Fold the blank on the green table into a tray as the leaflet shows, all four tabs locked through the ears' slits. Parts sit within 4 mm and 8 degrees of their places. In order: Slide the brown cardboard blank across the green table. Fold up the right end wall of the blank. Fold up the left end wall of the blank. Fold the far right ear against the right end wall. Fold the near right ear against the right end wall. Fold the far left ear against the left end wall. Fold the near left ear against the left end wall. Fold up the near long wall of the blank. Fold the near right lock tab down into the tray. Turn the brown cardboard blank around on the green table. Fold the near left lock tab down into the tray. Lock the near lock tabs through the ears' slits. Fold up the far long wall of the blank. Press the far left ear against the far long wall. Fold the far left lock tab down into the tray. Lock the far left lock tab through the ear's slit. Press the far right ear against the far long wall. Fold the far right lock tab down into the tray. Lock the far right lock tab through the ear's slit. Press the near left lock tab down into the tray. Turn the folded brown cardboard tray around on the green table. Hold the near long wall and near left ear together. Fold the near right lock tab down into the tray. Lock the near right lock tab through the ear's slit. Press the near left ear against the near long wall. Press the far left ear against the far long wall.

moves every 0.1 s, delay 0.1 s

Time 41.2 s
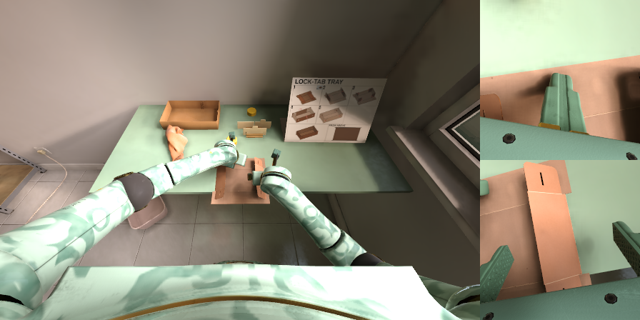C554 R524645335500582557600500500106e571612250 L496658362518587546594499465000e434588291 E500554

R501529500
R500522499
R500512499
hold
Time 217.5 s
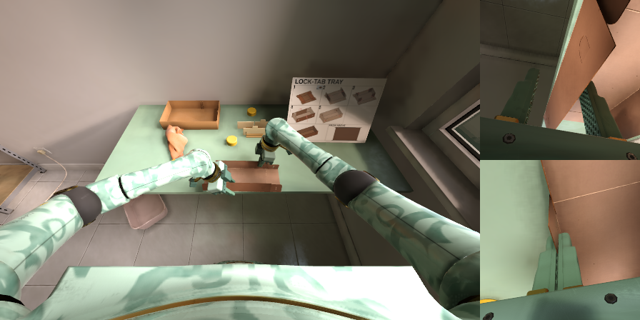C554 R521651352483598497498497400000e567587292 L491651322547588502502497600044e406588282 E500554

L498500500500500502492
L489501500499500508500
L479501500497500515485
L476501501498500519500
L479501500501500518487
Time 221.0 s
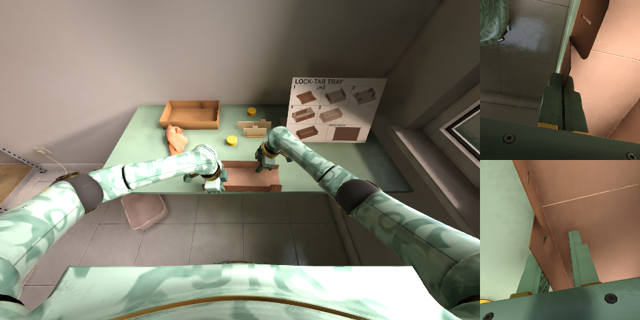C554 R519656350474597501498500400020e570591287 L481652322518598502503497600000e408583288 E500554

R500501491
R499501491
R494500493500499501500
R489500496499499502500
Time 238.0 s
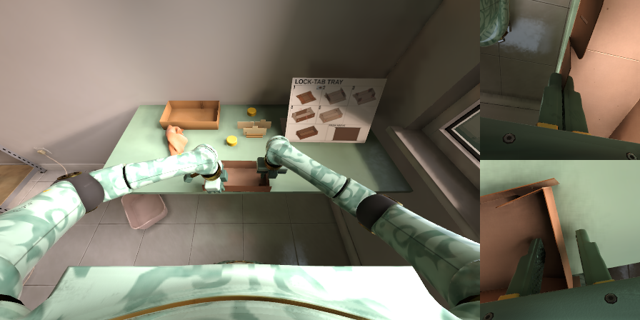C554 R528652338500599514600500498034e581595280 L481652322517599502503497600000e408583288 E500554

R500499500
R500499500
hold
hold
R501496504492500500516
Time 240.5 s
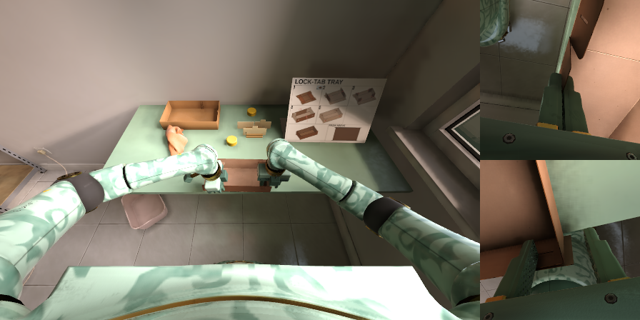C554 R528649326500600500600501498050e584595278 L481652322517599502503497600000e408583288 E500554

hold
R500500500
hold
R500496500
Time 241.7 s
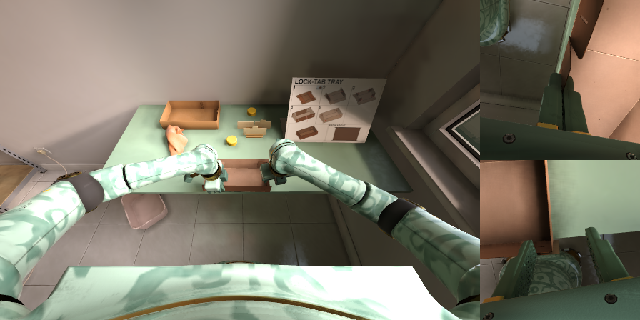C554 R532638327505596526598490516053e590593277 L481652322517599502503497600000e408583288 E500554

R506500495514489495500
R506500495514489495500
R506499494514490495500
R505499495515490496503
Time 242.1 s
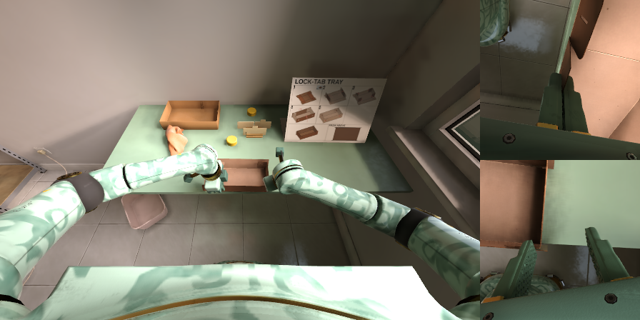C554 R534638325507589546594479528053e596594271 L481652322517599502503497600000e408583288 E500554

R505499495515489496500
R505499494514489495500
R505499494514490495500
R505499494515490496500
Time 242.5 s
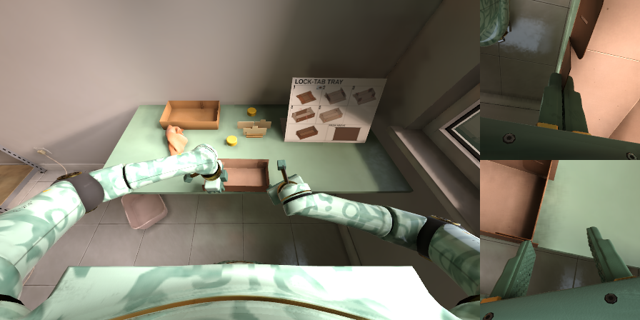C554 R536638323504577564587466536056e602592266 L481652322517599502503497600000e408583288 E500554

R505498494515490496500
R505498494515489495500
R504498494514489495500
R504498493514489495503
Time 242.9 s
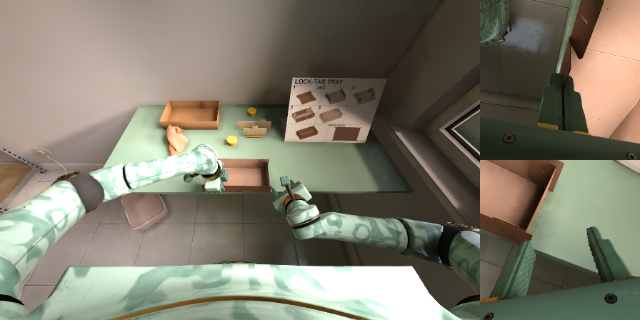C554 R538637320497561579578452540056e608590261 L481652322517599502503497600000e408583288 E500554

R504498493514490496500
R505498493515490496500
R505498493515489495500
R504498493515489495500
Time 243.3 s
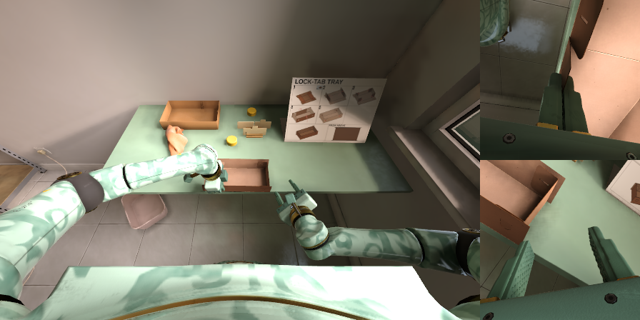C554 R540636317488544589568438540059e613587258 L481652322517599502503497600000e408583288 E500554

R503498493514489496500
R503498492514489496500
R502498493514489495500
R500500494514489493500
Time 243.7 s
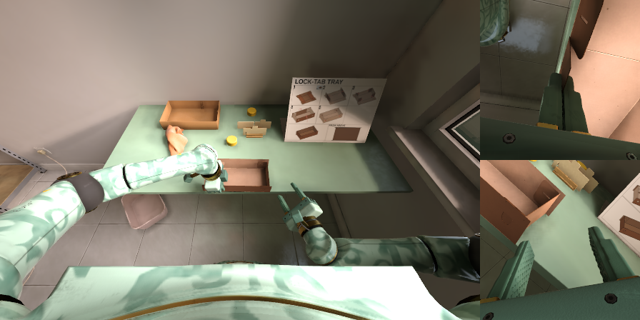C554 R541635314475526593557426536059e616584255 L481652322517599502503497600000e408583288 E500554

R496502495513489492500
R493503497512489491500
R492504498511489490500
R491505498510489490500
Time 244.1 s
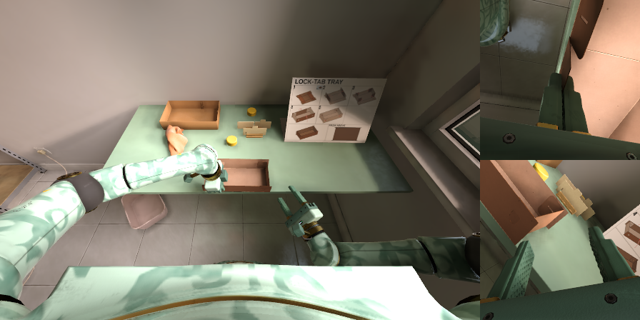C554 R539636312462512592542414529059e616584256 L481652322517599502503497600000e408583288 E500554

R491505498510489490500
R491505498511489490500
R492505498511489490500e495500511
R491506497510489490500e495499512
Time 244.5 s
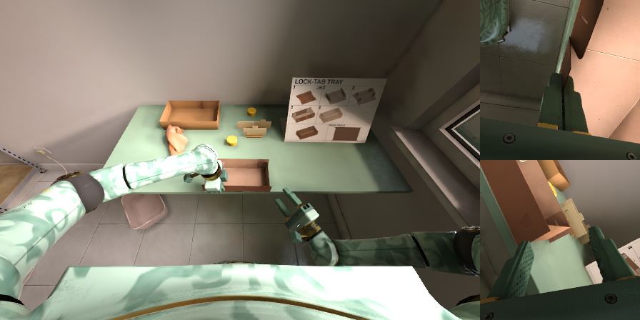C554 R536639311449505586524405520059e615585259 L481652322517599502503497600000e408583288 E500554

R491505498510489490500
R491505498511489490500
R489506500510490490500
R487506503510490490500
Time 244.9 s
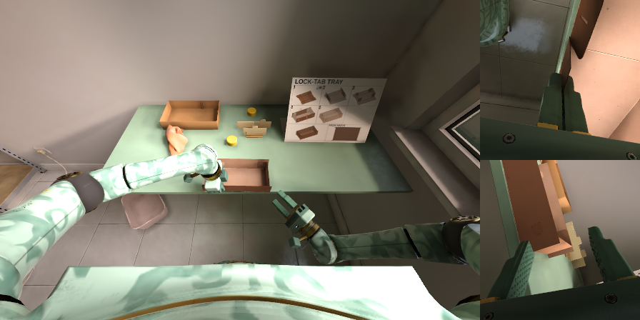C554 R532641311437501577508401507059e612584263 L481652322517599502503497600000e408583288 E500554

R486505509506493494500
R486503513502497498500
R491502509
R497500503500500499500
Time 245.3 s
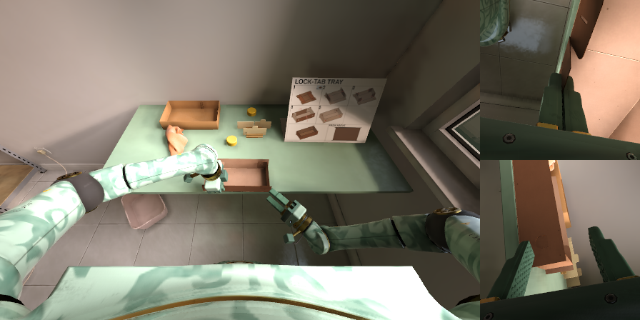C554 R526643315431500572500400500059e608586268 L481652322517599502503497600000e408583288 E500554

hold
hold
R493496508
R487492515
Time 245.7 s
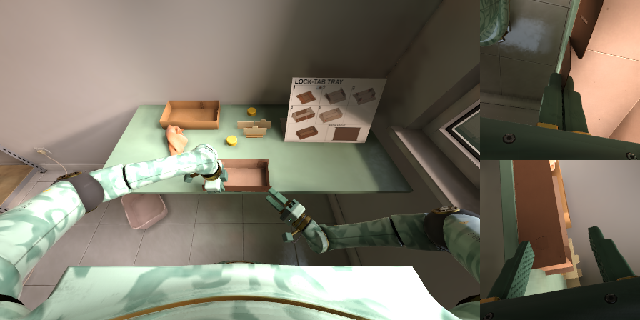C554 R526643315431500572499400500059e608586268 L481652322517599502503497600000e408583288 E500554

R487493514
R492497510
R497499507
R499499506
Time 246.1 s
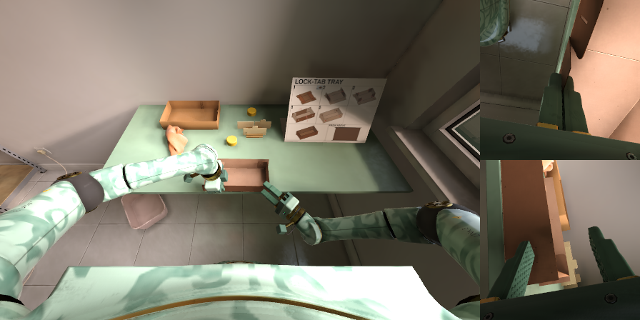C554 R521641321431500572499400500059e606586271 L481652322517599502503497600000e408583288 E500554

hold
R500497501
R500496499
R500496500
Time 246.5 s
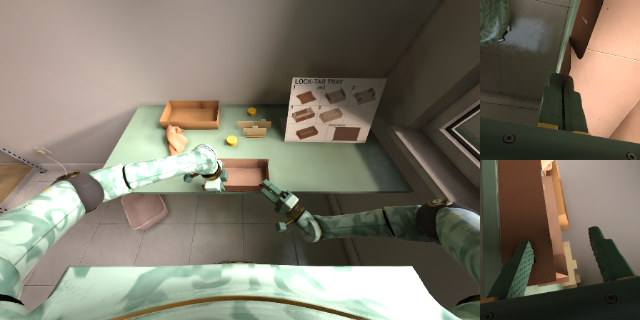C554 R521640322431501572499400500059e605585272 L481652322518598502503497600000e408583288 E500554

hold
hold
R500501498
R500502495
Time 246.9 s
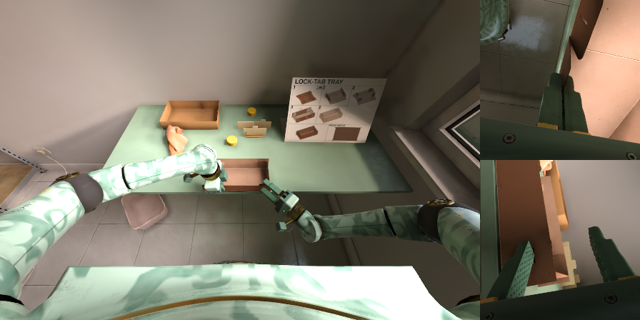C554 R521640322431501572499400500059e606585272 L481652322518598502503497600000e408583288 E500554

R502504492
R506504489
R510503487
R512503486
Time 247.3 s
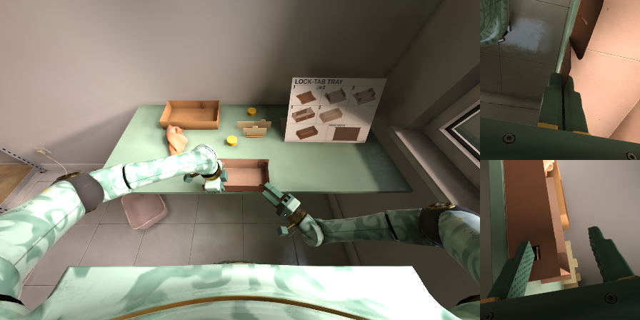C554 R523641318431500572499400500059e606586270 L481652322517598502503497600000e408583288 E500554

R509502490e504498497
hold
hold
hold
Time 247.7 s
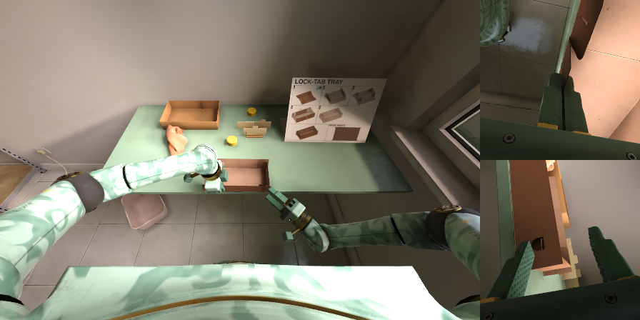C554 R526642315431500572499400500059e608585269 L481652322517599502503497600000e408583288 E500554

R505497498496505504500
R510493497491509509500
R512491496489511511500
R512491496489511510500
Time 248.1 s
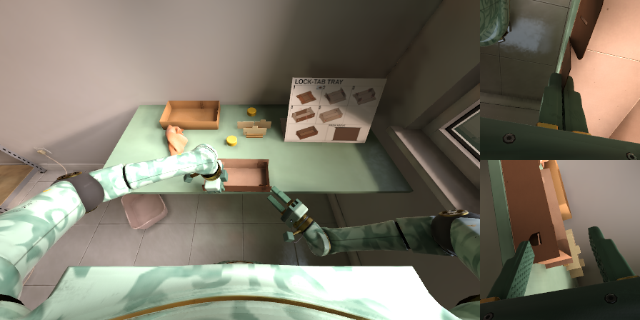C554 R528640315437501578508401508059e610585266 L481652322517599502503497600000e408583288 E500554

R512492497490511510500
R512492497490511510500
R511492496490511510500
R512491496490511510497
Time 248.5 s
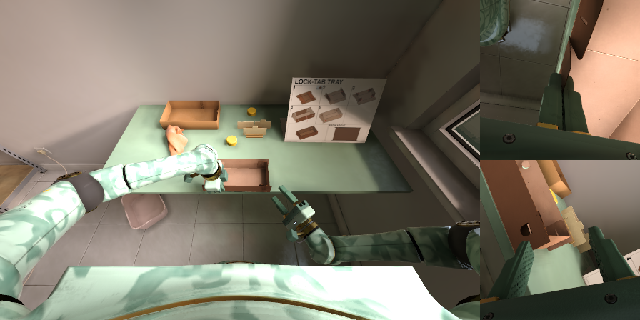C554 R533637313450506586524405521059e613585261 L481652322517599502503497600000e408583288 E500554

R512492496490511511500
R512493496489511511500
R511493496489511510500
R510492496490511510500
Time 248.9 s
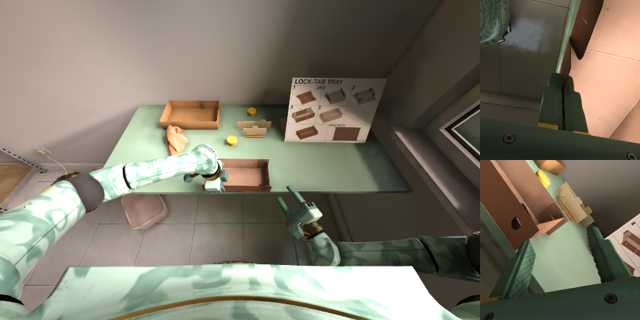C554 R539634311463513592543415530056e617584256 L481652322517599502503497600000e408583288 E500554

R508494498489511509500
R504496501489511509497
R500498503489511508500
R498499505488511508500
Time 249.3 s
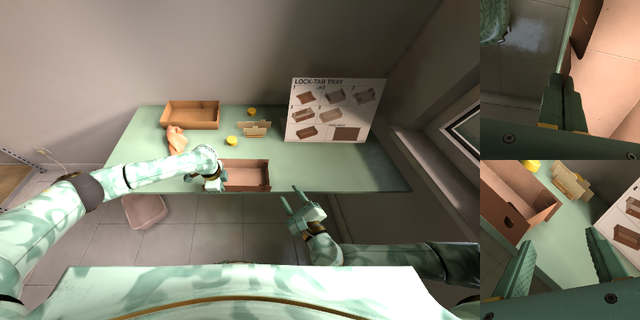C554 R541632311475524594559427535053e618583253 L481652322517599502503497600000e408583288 E500554

R497499505487511508500e494506504
R497499504488511508500e493507505
R497499505488511507500
R497500504487511507496
